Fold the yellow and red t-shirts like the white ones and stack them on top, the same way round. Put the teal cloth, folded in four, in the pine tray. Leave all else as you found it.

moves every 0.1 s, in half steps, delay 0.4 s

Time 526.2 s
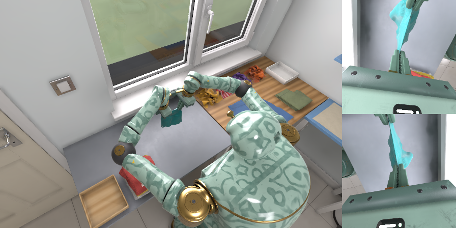C552 R520703414476597500445486582002e602668423 L499702401508597522555514418003e461667327

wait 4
B500503500
B499508500
B499516500
L498498496 B498523500
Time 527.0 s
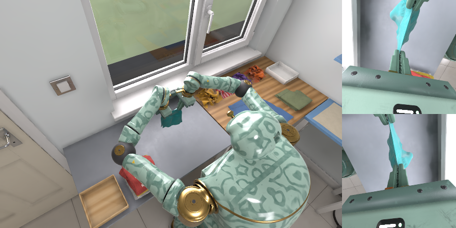C552 R520703414477597501445486583002e602667422 L499702401508597522555513418003e461667327

R497498497500500500500 B498530500
B497536501
B497542501
B496548500
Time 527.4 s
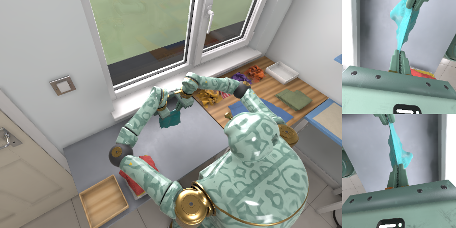C552 R516703412477597501445486583002e599667420 L496702398508597521555514418003e459667325

B496553500
B496557501
B496560501
B495563500
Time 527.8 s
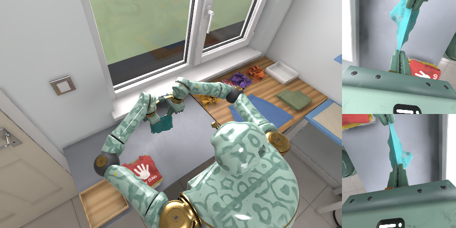C552 R504703402476597500445486583002e588667411 L483702388508597521555513418003e447667316

B495564500
B495565501
B495564501
B495564500
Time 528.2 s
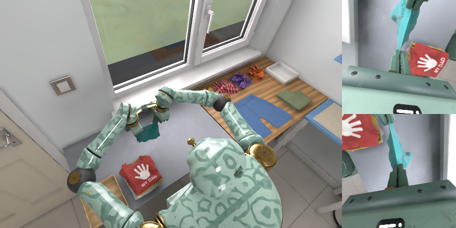C552 R484703387477597500445486582002e569667397 L464702373508597522556513418003e429667301

B496562500
B496559501
B496555501
B496551500
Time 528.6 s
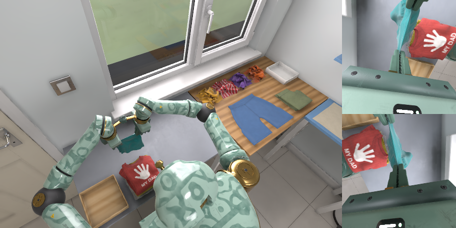C552 R463703370477597500445486582002e548667380 L442702356508597522556513418003e408667284

B496546500
B497540501
B498533501
B498528500
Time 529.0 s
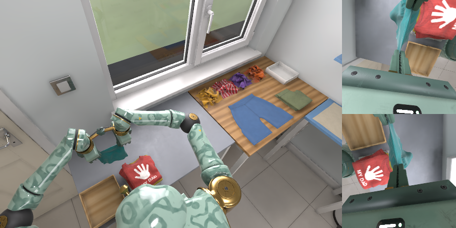C552 R444703355477597500445486582002e528667365 L423702341508597522556513418003e388667269

B498520500
B499513500
hold
hold
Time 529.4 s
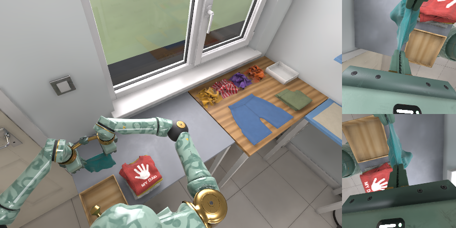C552 R431703345477597500445486582002e514667354 L410702331508597522556514418003e374667258

hold
hold
hold
hold
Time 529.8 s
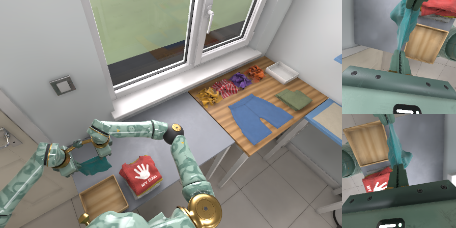C552 R427703342477597500445486582002e510667351 L407702328508597522556514418003e370667254

hold
hold
hold
hold
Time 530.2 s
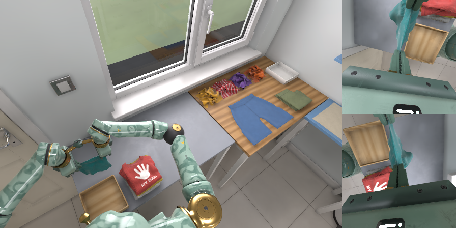C552 R428703342477597500445486582002e510667351 L407702328508597522556514418003e370667254

hold
hold
hold
hold
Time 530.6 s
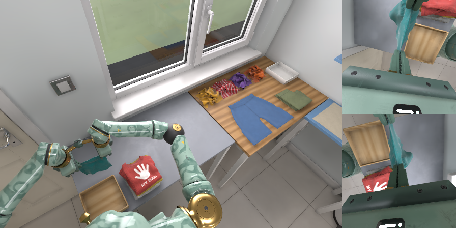C552 R428703342477597500445486582002e510667351 L407702328508597522556513418003e370667254

hold
hold
hold
hold
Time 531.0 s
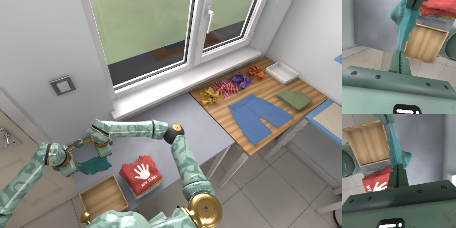C552 R428703342477597500445486582002e510667351 L407702328508597522556513418003e370667254

R497502497 L497504497
R493506499503500500500 L494508497503502500500
R490512496504500501500 L490512496504502501500
R488514495504500501500 L490514496504500501500
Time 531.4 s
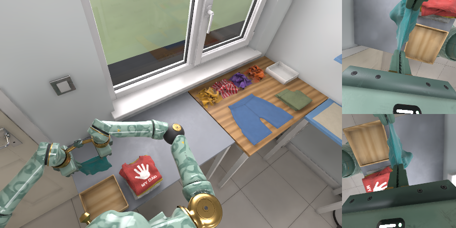C552 R428703342477597500445486582002e510667351 L407702328508597522556513418003e370667254

R488514495504500501500 L488516495504500501500
R487516496506500500500 L487520494504500501500
R487520494507500501500 L487522494504500501500
R487522494507500501500 L487524494506500503500
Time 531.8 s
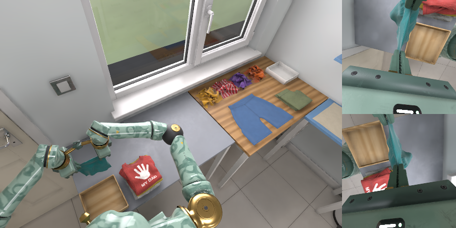C552 R426705342476597502445485582002e509668350 L406704328508597523555515418003e369669253

R487522494507500501500 L487526494507500501500
R488526495507502501500 L490528493507502501500
R490528493507502501500 L490530493507502501500
R493530493509502502500 L493532493507500504500
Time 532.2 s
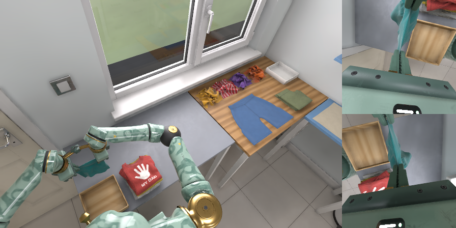C552 R423709341476597506445481581002e506670349 L403708327507596526555518419003e367672250

R494532495511500502500 L494536492509500505500
R495538493511502502500 L497540492510500504500
R497540492510502501500e496512496 L498540490510500504500
R498538490510502501500e496502499 L498540490510500504500
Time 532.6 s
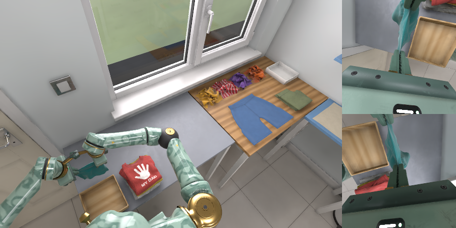C552 R421714339475596511446477581002e504673348 L400715326506595531554523419003e365677246

R502532489511500502500 L502534489507502504500
R505528488510502501500 L505528488507502504500
R512522484507502501500 L509520484507500504500
R516518477507502501500 L516516477506500503500
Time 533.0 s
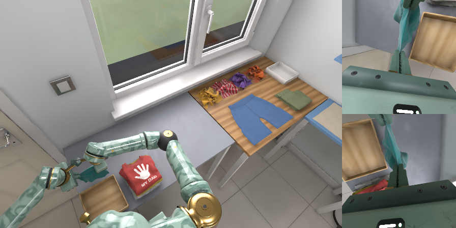C552 R420723338474595518447470579002e503676347 L400723324503593538554530421003e364683241

R520512469507502501500 L520512469504502504500
R522512466506502503500 L522512466503502503500
R524512465504502501500 L522512466503502503500
R524512465 L522512466
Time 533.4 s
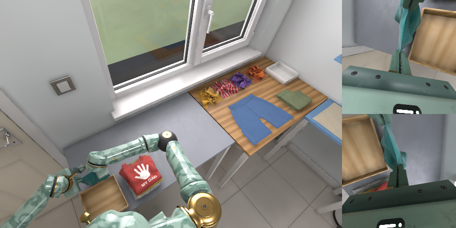C552 R421728335473593525448464578002e503678347 L401729321501591542552536423003e364688237

R521512468500502500500 L520512469500502500500
R518514471500502500500 L517514472500502500500
R517516475500502500500 L516514474
R516516477 L514514475500502500500
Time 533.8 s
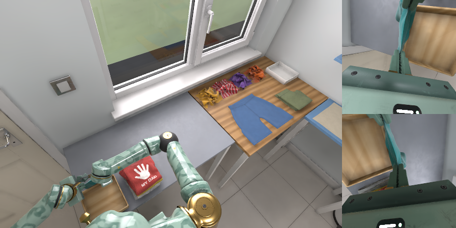C552 R426731328472592529449461577002e504679347 L405731315499589545551539423003e363690233

R515514478 L515514478
R513512480 L513514480
R512512481500502500500 L510510483
R510512483 L509510484
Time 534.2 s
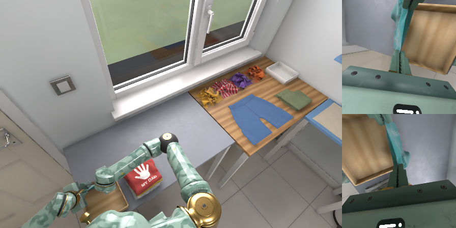C552 R430734323473592529450461577002e505681347 L409734309500589545550539423003e363692230

R509510487 L509510487
R507508490 L507508490500502500500
hold
L503500497
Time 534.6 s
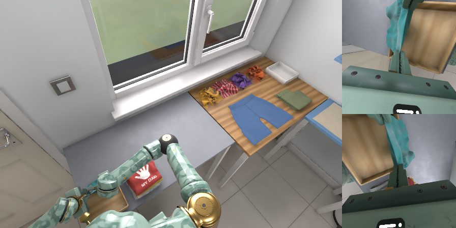C552 R433737318473592529451461578002e505683347 L412737306500589545549539422003e363694227

L501498499
hold
R501500499
R504500496501502499500e497492500 L501502496
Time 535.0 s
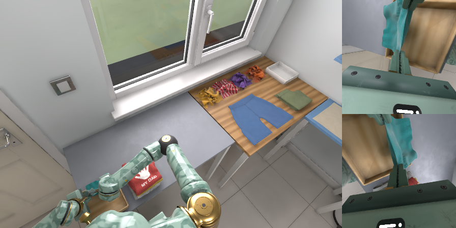C552 R434739317473592529451461578002e504684346 L413739304501589545549539422003e363695226

R507502493e494490500 L504504493
R508504488499502499500e497494500 L507504490
R509508487 L509506487499500499500
R509510487497500497500 L509508484
R512512484 L510510483496500499500
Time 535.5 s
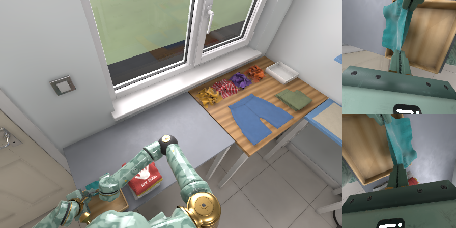C552 R434739317473592529451461578002e504684346 L413739304501589545549539422003e363695226

R510512483497502497500 L510510483
R512512481497502497500 L512512484496502499500
R512514481496502499500 L512514481494502497500
R512516481494500497500 L512514481494502497500
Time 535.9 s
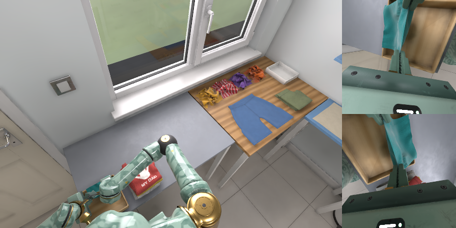C552 R436740314474592528451462579002e504684346 L414740301501590544549538422003e363696225

R513516482494500497500 L512514481496502496500
R513516482494502497500 L510516483496502496500
R513518480493502496500 L512516481493502496500e500502497
R513518480493502493500 L512516481490502496500
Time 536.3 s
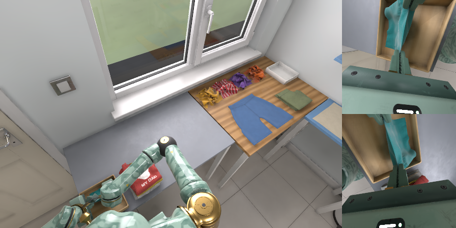C552 R438743310476593527452465580002e503686345 L417743298503591541549535420003e364697224

R512518484493502493500 L511516485491502495500
R511518485491502495500 L509518487491500495500
R507520490493502496500 L507518490493500496500
R504518496494500497500 L504518493494500497500
